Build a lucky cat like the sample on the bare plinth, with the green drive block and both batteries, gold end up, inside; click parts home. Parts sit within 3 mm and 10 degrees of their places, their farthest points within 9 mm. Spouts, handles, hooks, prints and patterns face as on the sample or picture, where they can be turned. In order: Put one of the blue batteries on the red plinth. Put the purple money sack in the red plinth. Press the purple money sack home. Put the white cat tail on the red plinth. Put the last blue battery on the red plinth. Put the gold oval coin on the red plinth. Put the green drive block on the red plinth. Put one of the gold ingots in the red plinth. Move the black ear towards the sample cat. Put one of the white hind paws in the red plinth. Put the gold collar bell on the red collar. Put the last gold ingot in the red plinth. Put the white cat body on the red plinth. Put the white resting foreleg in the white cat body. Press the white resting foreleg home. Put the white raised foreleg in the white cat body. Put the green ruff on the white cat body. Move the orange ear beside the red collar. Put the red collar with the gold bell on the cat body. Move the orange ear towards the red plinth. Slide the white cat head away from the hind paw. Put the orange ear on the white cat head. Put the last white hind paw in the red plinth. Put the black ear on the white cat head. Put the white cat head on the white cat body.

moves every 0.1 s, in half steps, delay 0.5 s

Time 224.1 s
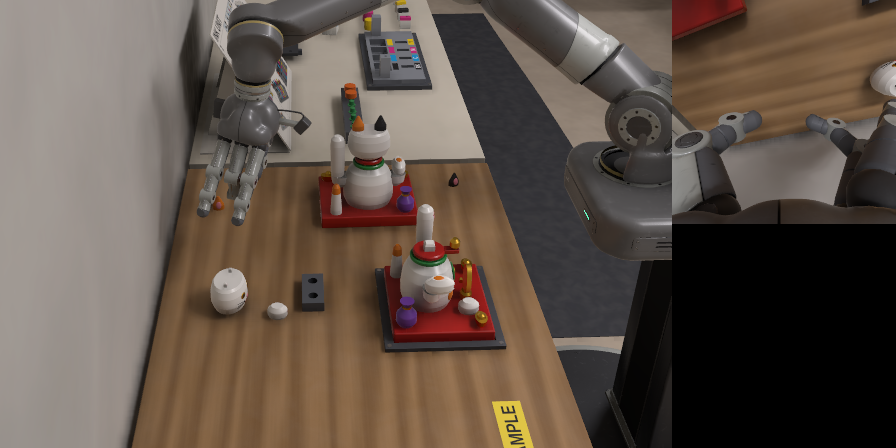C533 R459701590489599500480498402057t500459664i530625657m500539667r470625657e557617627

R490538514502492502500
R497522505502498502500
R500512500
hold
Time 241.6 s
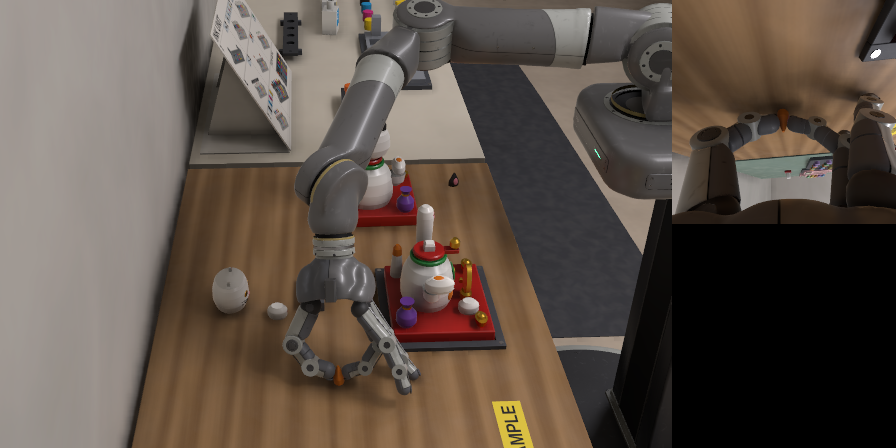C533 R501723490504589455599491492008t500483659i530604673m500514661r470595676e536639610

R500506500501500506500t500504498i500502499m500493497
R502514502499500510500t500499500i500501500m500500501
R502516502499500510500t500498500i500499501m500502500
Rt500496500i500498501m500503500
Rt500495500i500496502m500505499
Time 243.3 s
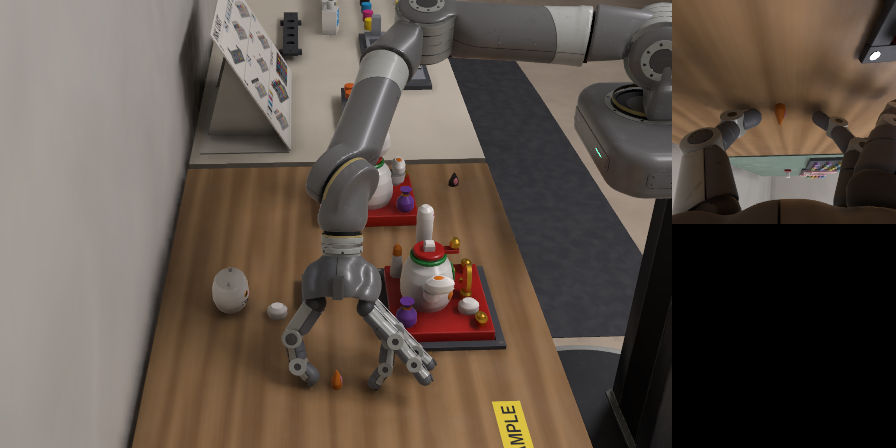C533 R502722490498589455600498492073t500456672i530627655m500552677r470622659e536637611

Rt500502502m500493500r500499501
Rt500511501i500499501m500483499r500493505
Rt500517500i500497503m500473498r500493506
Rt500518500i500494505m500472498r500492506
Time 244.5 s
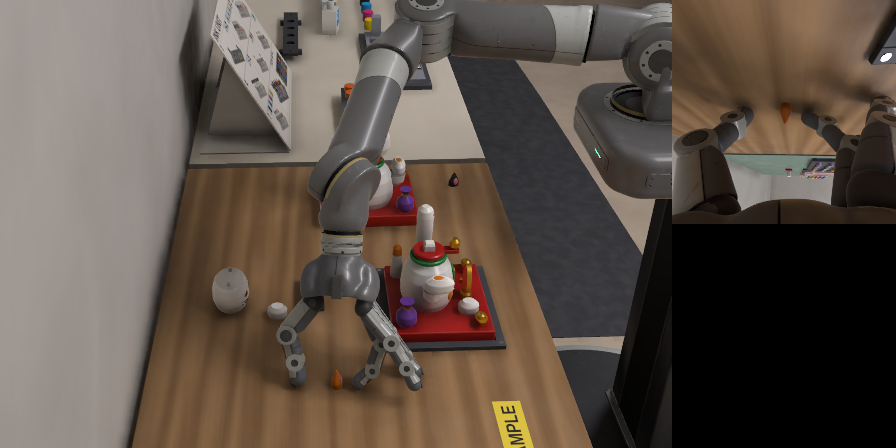C533 R500722490496589454600501492066t500446676i530615665m500535676r470612667e536636611

R453456551515546494500i500512491r500516489e507446507
R437466566519564493500r500509492e508440497
R432472571521574489500e508442485
R428474573520576485500i500505495r500503497e506452475
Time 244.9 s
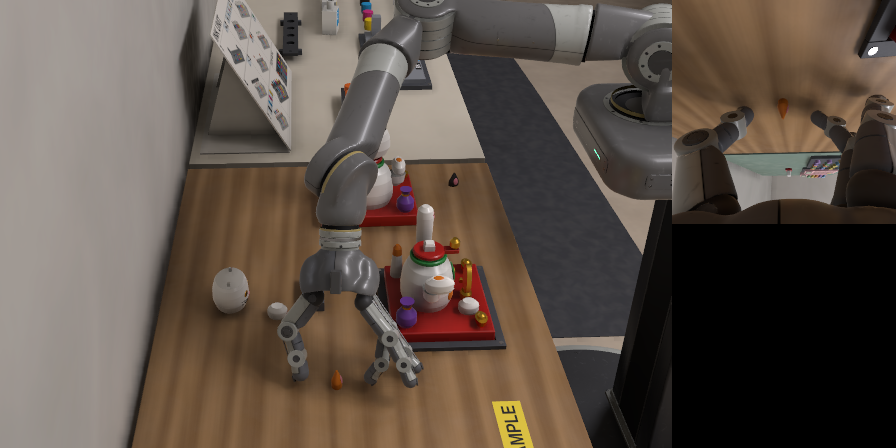C533 R500718491498589455600497491080t500446676i530610669m500549678r470604672e537635612

R426476574520576483500e503466467
R426476576517576481500i500503497e501480464
R426478576513576480500e498492462
R428480571511572478500e497504456
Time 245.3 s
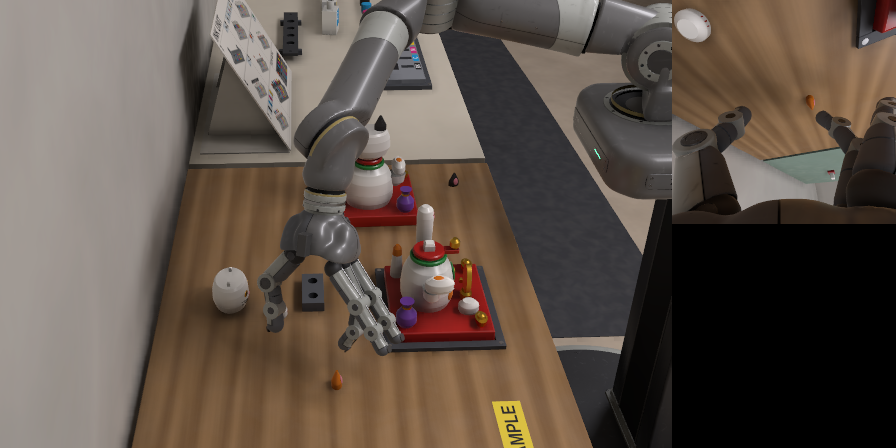C533 R489709504488594468588496453090t500443676i530621661m500555678r470622659e538624613

R429486569507566481500e493514455
R444500557504548485500e493524465
R460516542503526491500
R477522524502512498500
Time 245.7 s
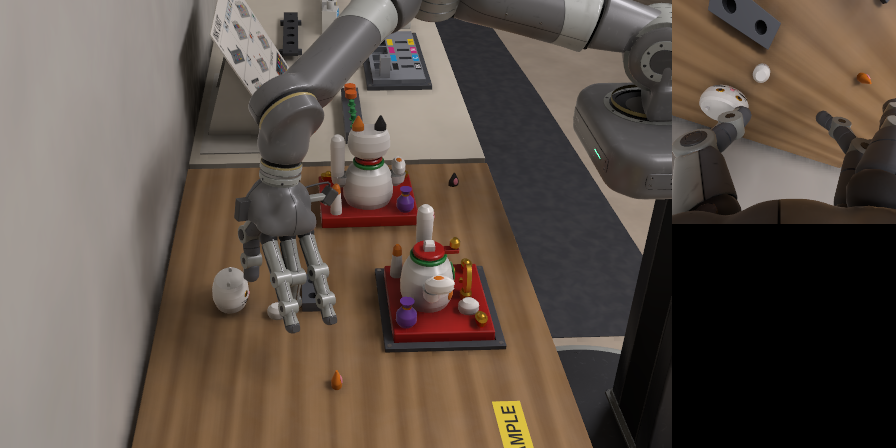C533 R475704519488598486553495415090t500442676i530624657m500556678r470625657e539616607

R491518509
R498510502
hold
hold
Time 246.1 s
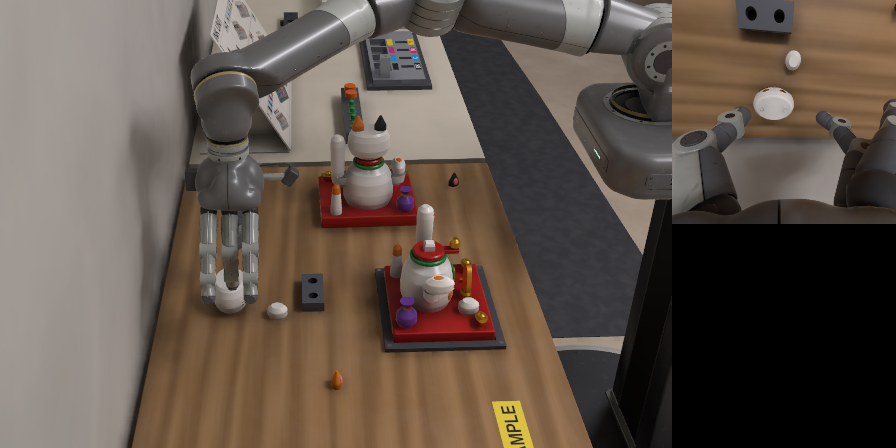C533 R459702535500600495504495400090t500442676i530625657m500556678r470625657e538619599

hold
hold
R500520500500496500500
R500540500500494500500
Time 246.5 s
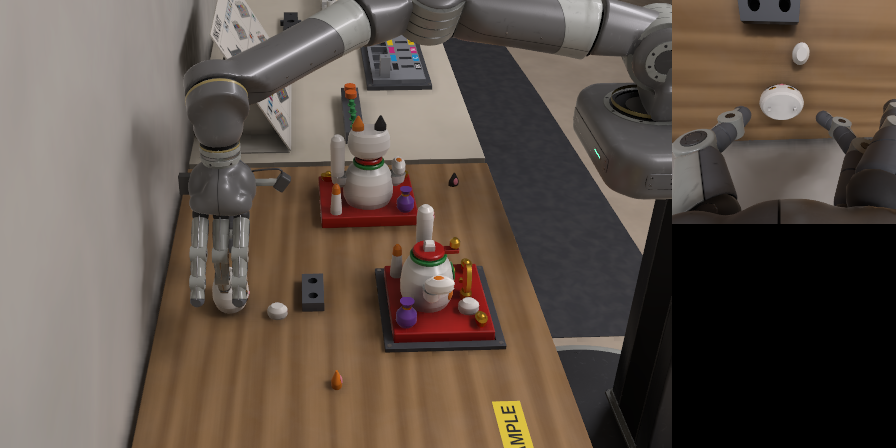C533 R457705537500600495500495400090t500442676i530625657m500556678r470625657e537622597

R500548500500494500500
R500544500
R500534500
R500524500
hold
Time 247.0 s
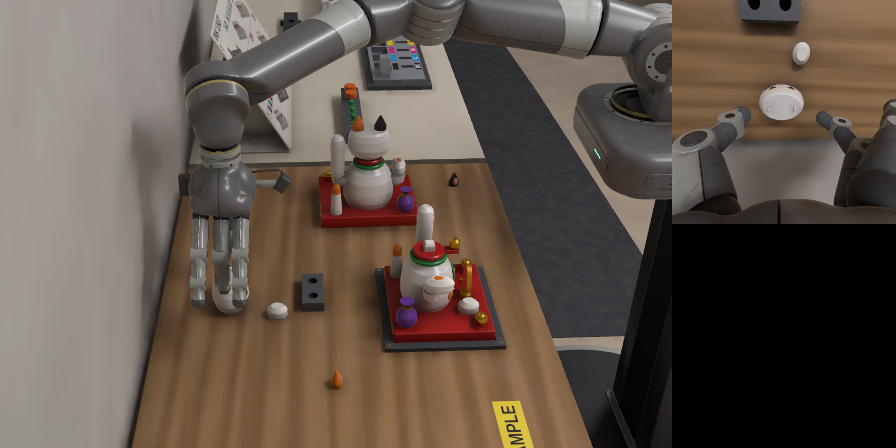C533 R457706537500600495502495400090t500442676i530625657m500556678r470625657e537623597

hold
hold
R500500500
Rt500504500m500495500
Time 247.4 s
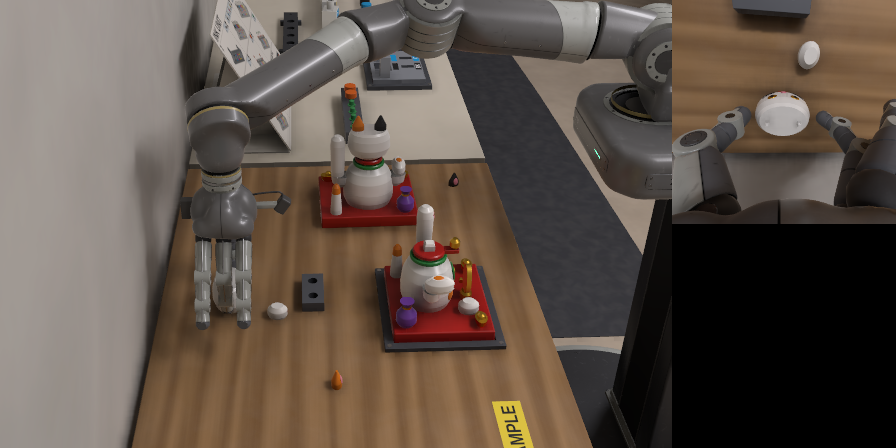C533 R457716537500600495504495400090t500442676i530625657m500556678r470625657e536628597

Rt500512495m500488495
Rt500512495m500488494
Rt500510494m500491495
Rt500509501i500497502m500486499r500498502
Rt500519500i500494505m500470495r500495505
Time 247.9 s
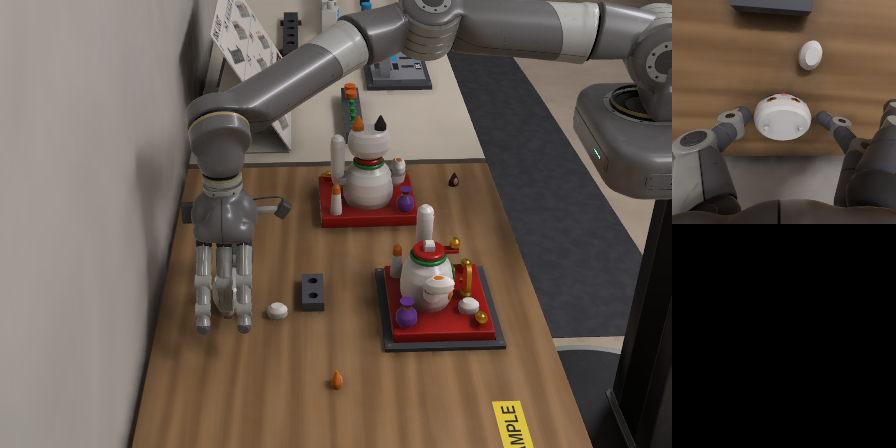C533 R457717537500600495504495400090t500442676i530625657m500556678r470625657e536629597

Rt500529497i500493506m500456488r500493506
Rt500531495i500492506r500492506
R500498500t500531492i500492506m500458485r500492506
R500486500i500492506r500492506
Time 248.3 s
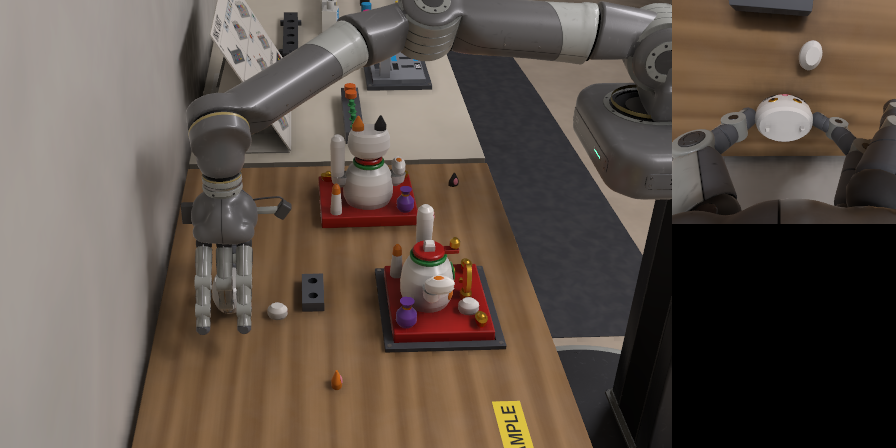C533 R457718537500600495504495400071t500452671i530625657m500546673r470625657e536629597

R501472504500504500500i500492505r500492505e501490508
R501466522500518500500i500492505r500492505
R500468542500536498500i500492505r500492505
R500476565500550500500i500492505r500492505
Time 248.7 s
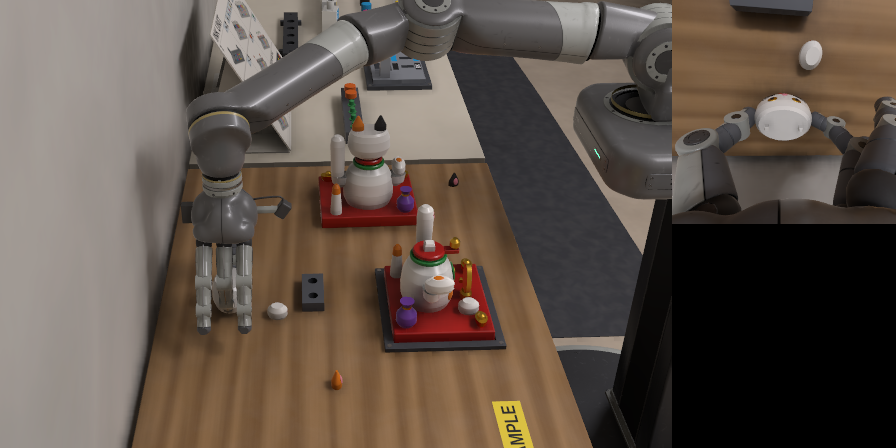C533 R457717537500600495504495400068t500453674i530616663m500544674r470616664e536629597

R501490573500558500500i500492504r500492505
R501504563498548500500i500491504r500493503e507496558
R500518542500532498500
R501522520500516498500
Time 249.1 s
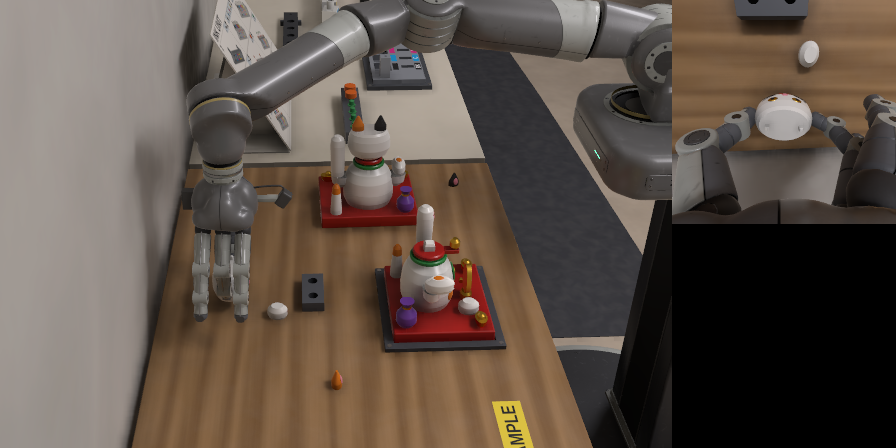C533 R457712540499600496494496400068t500453674i530607669m500544674r470607670e536626599

R499516506i500498501r500497501
hold
hold
hold
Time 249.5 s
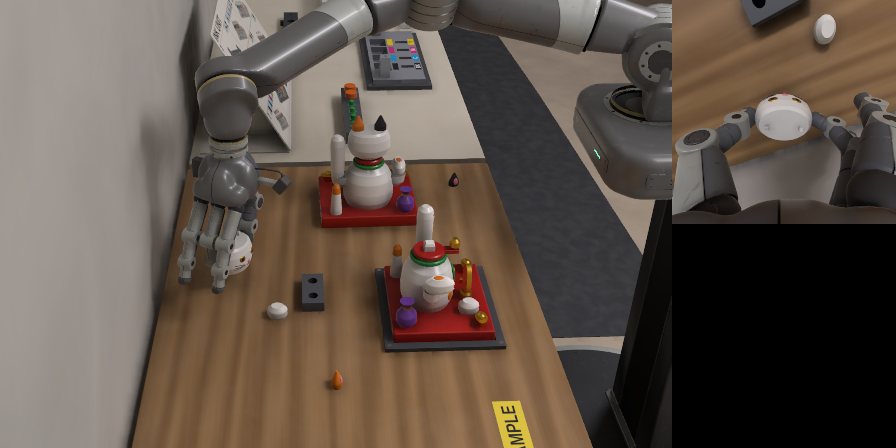C533 R457711554497600495458495409068t500453674i530597675m500544674r470598675e538622612

hold
hold
R500506500502502502500
R500512500
R502514500
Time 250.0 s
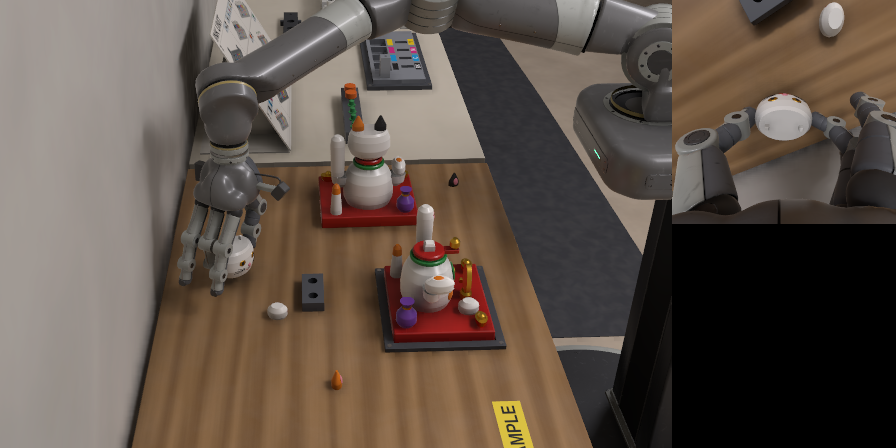C533 R457714556498600496454495411068t500453674i530594676m500544674r470595676e538624613

R502512500
R500510500
R500508500
hold
hold
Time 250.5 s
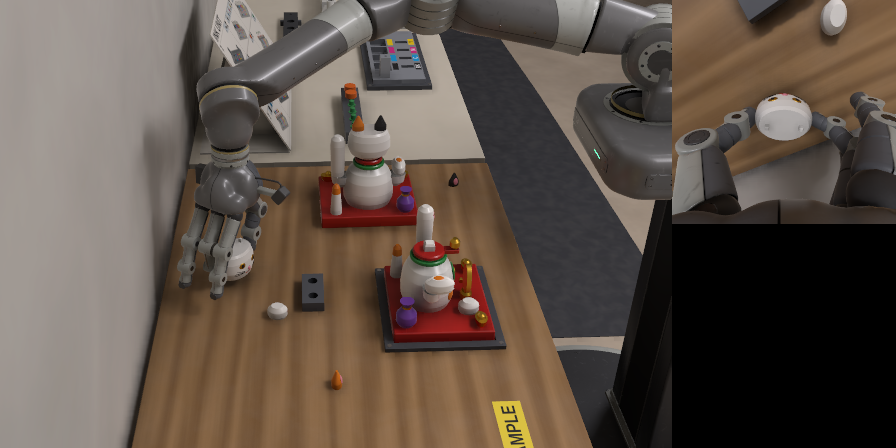C533 R457715556497600497453496412068t500453674i530594676m500544674r470595676e538624613

hold
R500502500
hold
hold
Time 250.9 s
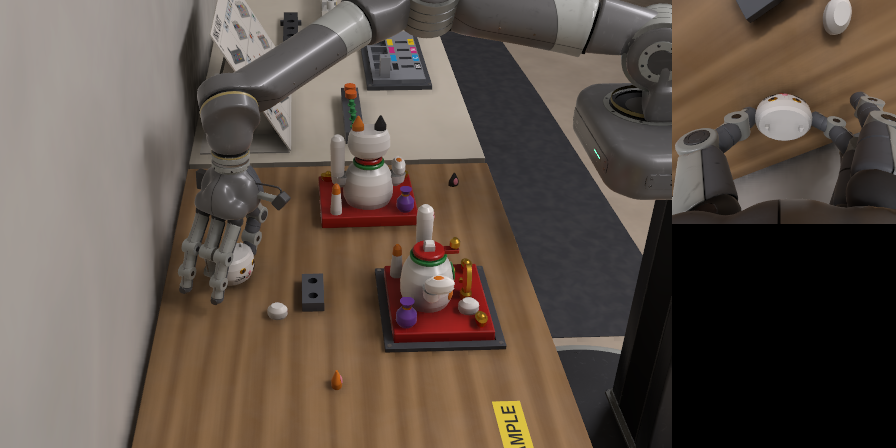C533 R457717556497600497453496412068t500453674i530594676m500544674r470595676e538625613

Rt500516497m500477495
Rt500499500m500499500
Rt500498502m500501503
Rt500497502m500502504
Rt500497501m500502503
Rt500492501i500509496m500507502r500509496
Rt500491501i500516491m500508501r500519490
Rt500494500i500517491r500520489
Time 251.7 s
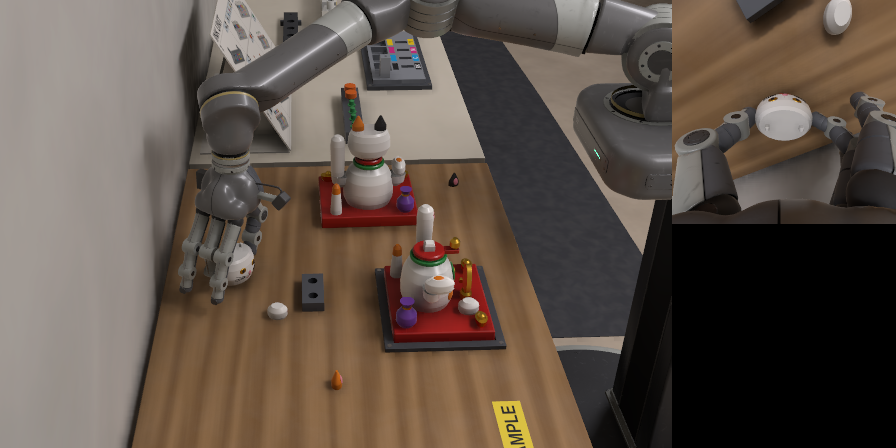C533 R457717556497600497453496412069t500453674i530594676m500545674r470595676e538625613

Rt500497500i500516490m500503500r500517488
Ri500513491r500513490
Ri500512491
Rr500506495
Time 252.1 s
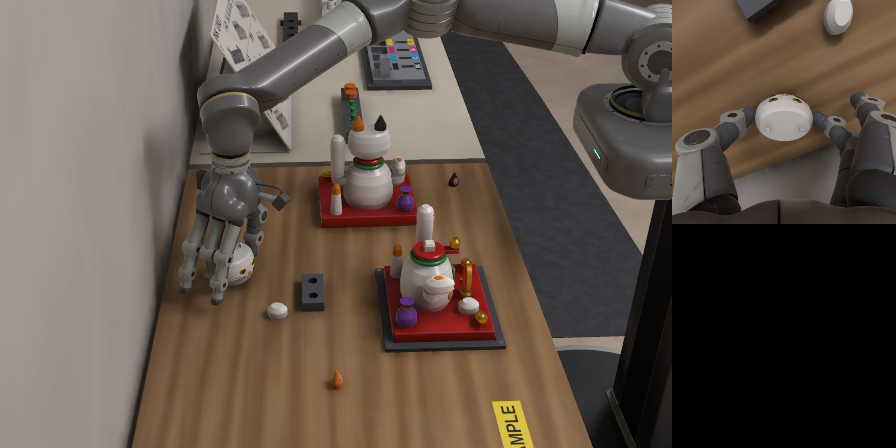C533 R457718556497600497453496412075t500450675i530595676m500548678r470595676e538626613

Ri500505496
hold
Rr500501499
hold
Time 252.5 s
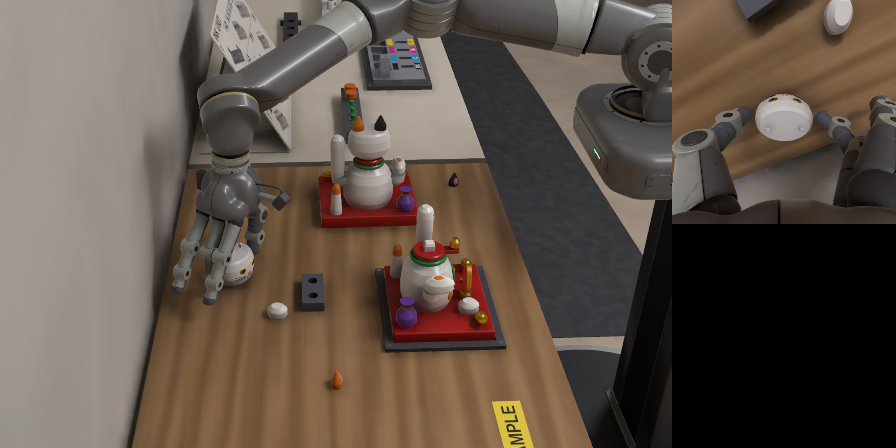C533 R457718556497600497453496412090t500442676i530616664m500555679r470618662e538625613

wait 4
R500490500
R500474500
R502456500
R504440497e504472501
R511442482500504498500
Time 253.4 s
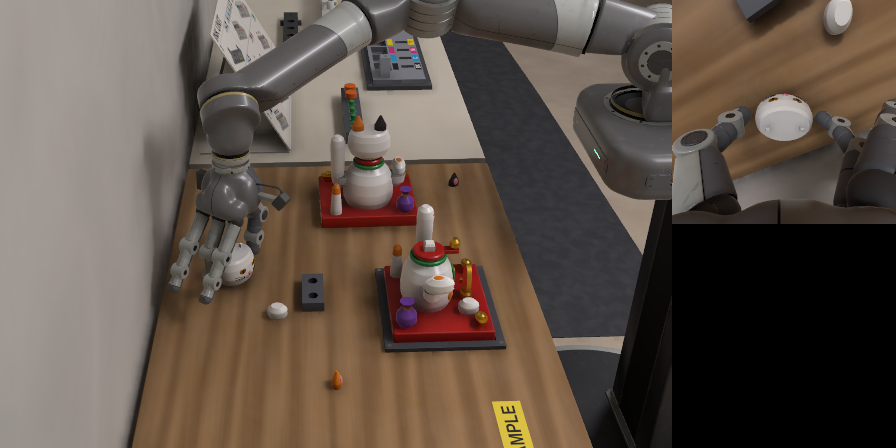C533 R457718556497600497453496412090t500442676i530624657m500555679r470624657e538625613

R526462460500510498500
R543484433502520500500
R558500415502534500500
R564506403500542500500e497494468
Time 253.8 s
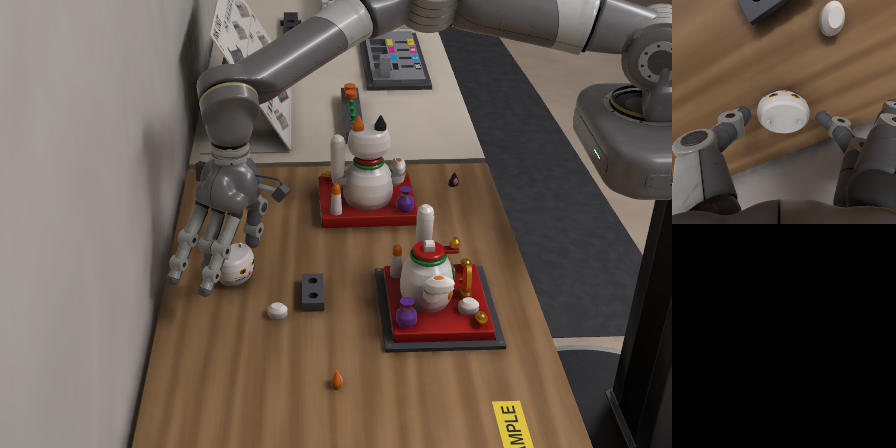C533 R457712556497600497453496412090t500442676i530624657m500555679r470624657e538622613

R566510401500544498500e494504462
R566512399500544498500e495504452
R566514399500546498500e496506446
R566514399500546498500
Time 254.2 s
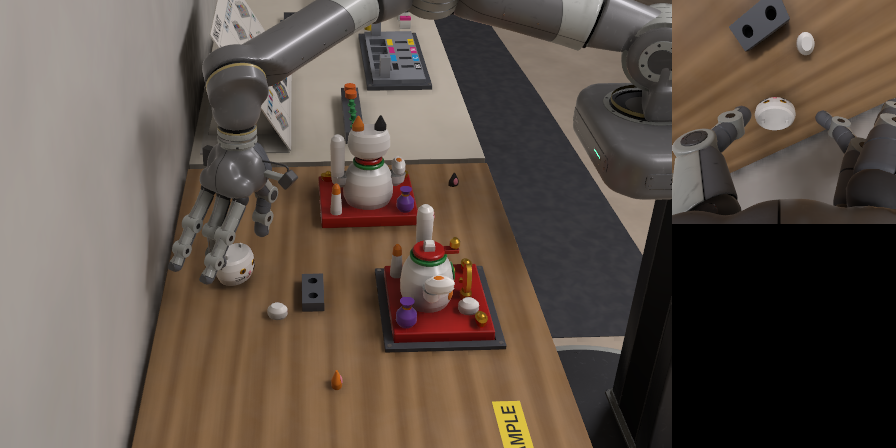C533 R463704547497600497446496416090t500442676i530624657m500555679r470624657e539616611

R566512401500544498500
R564512403500542500500
R561516408498540500500e501518441
R551524422498532500500
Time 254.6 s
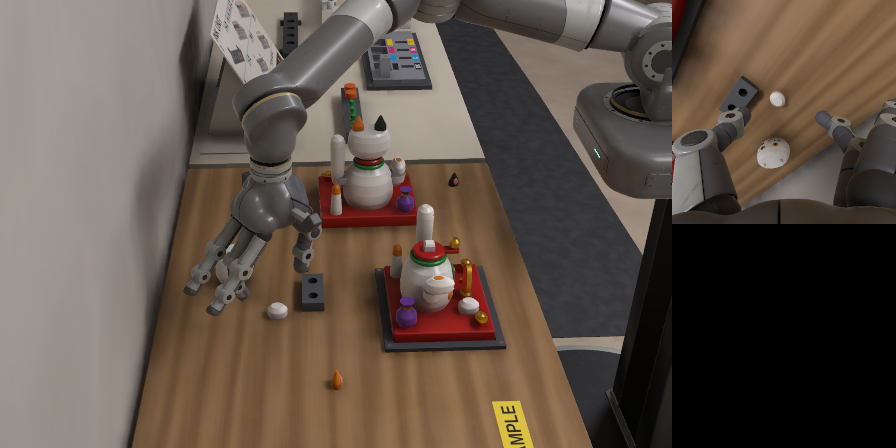C533 R477705525497600499421497438090t500442676i530624657m500555679r470624657e539615602

R536532446498520498500
R521530467
R508522487500502500500
R504514497
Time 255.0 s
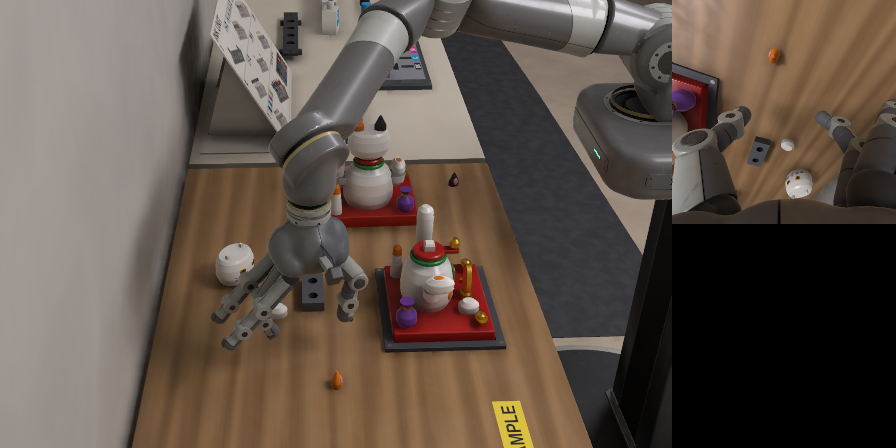C533 R490708506498600500406498465090t500442676i530624657m500555679r470624657e539616587

hold
hold
hold
hold
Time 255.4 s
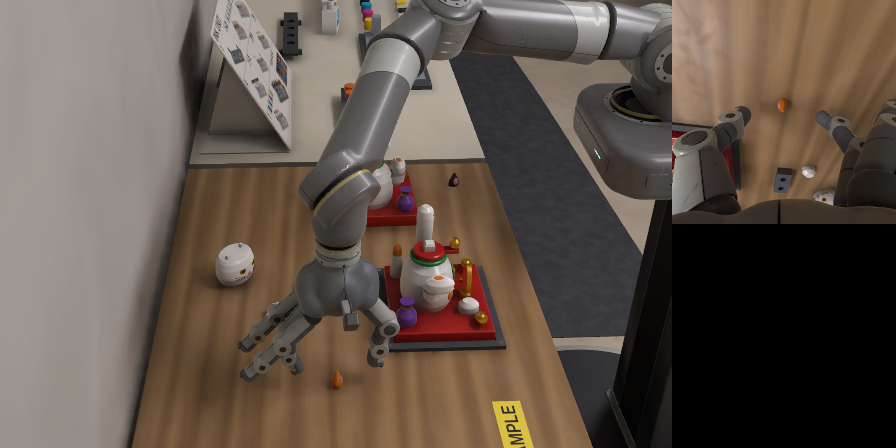C533 R500715490498600500401498485090t500442676i530624657m500555679r470624657e539621578

hold
R498502500500504500500t500508500m500492500
R498504502500506500500t500512496m500489496
R500504502500508500500t500512495m500489494
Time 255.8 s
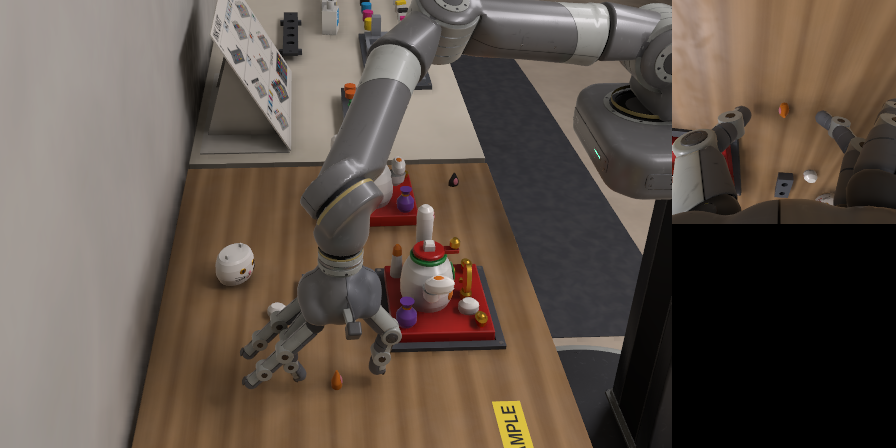C533 R501717490498600500401498486090t500442676i530624657m500555679r470624657e539622577

R500502502500510500500t500511490m500488487
R500502502500512500500t500512486m500488485
R498502502498512500500t500512487m500489488
R498502502498512500500m500490494
R500504502500512500500t500505495m500491498
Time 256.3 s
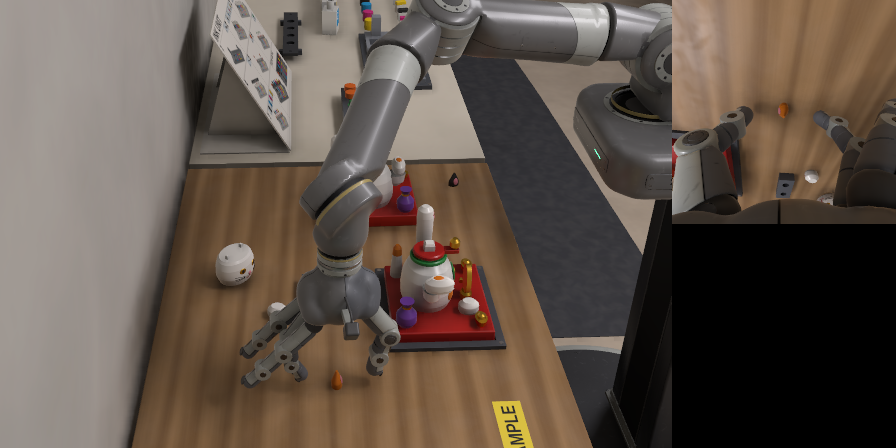C533 R500717490498600500401498488079t500447675i530624657m500549678r470624657e539623577

R502504500500512500500m500494499e498508500
R500504500500512500500t500502500m500495500
R498502502500510500500t500504502m500495500
R500504502500508500500t500507501
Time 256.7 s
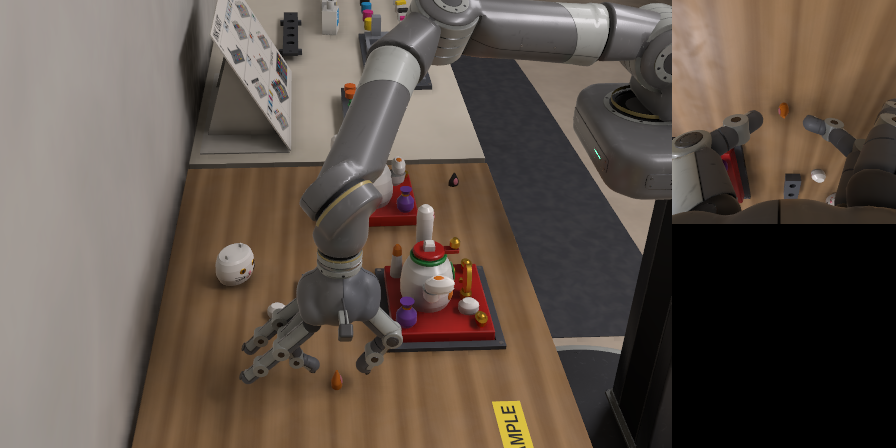C533 R500718490498600500400498497048t500463663i530624657m500533662r470624657e539623578

R502506500500506500500t500505501
R500506500t500504500
R500506500t500503500
R500508500t500500499m500498499
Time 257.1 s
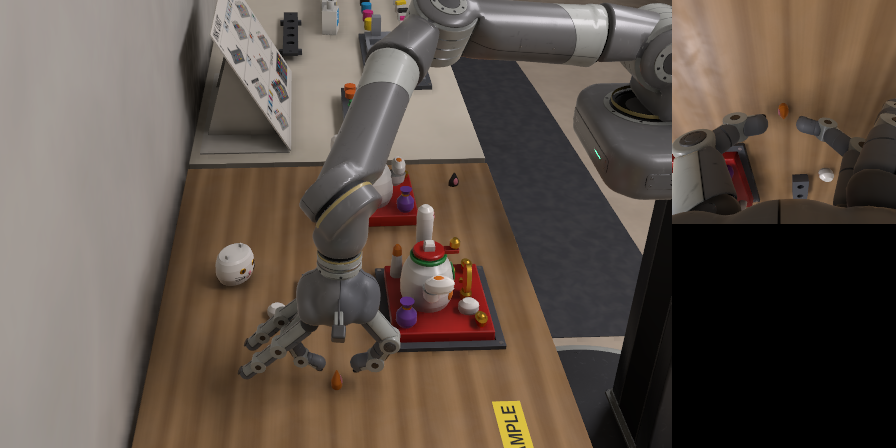C533 R500718490498600500400498506034t500468656i530624657m500525660r470624657e539624578

R500508500t500502498i500498502m500494497r500496504
R500508500t500500499i500500499m500498499r500501500
R500508500t500503499i500498501m500495498r500497503
R500506500t500501501i500502498m500503502r500501498
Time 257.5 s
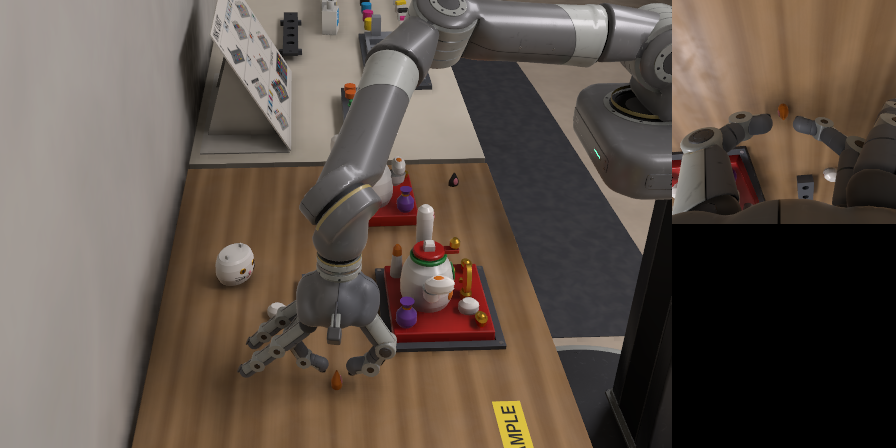C533 R500719490498600500401498511025t500474658i530624657m500521660r470624657e539624578

R500506500i500505496
R500506502i500505496r500503497
R500506502i500504496
R500506500i500501499
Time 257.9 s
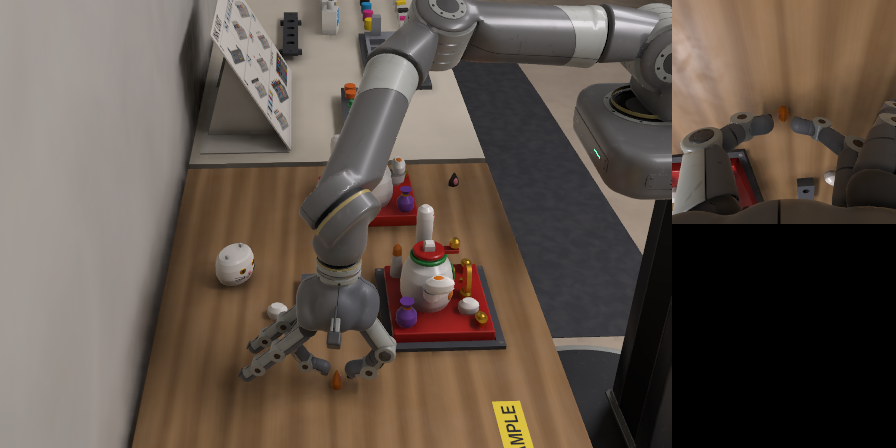C533 R500721490498600500401498511020t500475657i530624658m500518659r470623658e539625578

R500504500i500501499
R500504500i500503497r500505496
R500504500i500503497
R500504500r500503497
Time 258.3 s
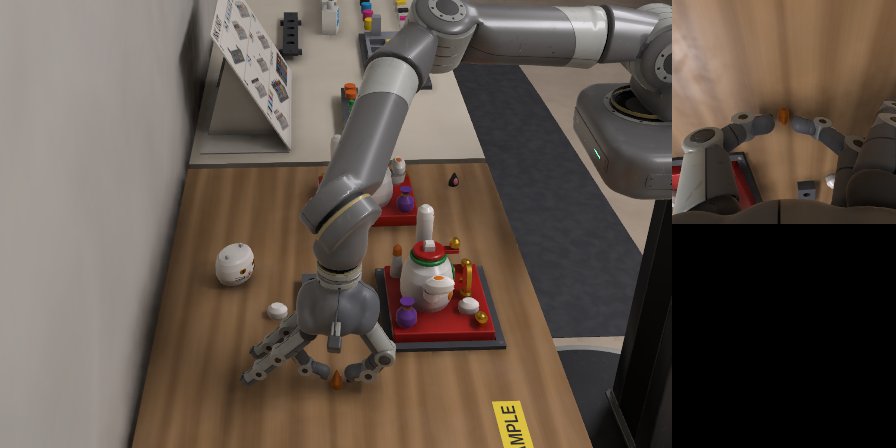C533 R500723490498600500401498511021t500476658i530624658m500520660r470620661e538626578

hold
R500502502
R500502502
R500502500
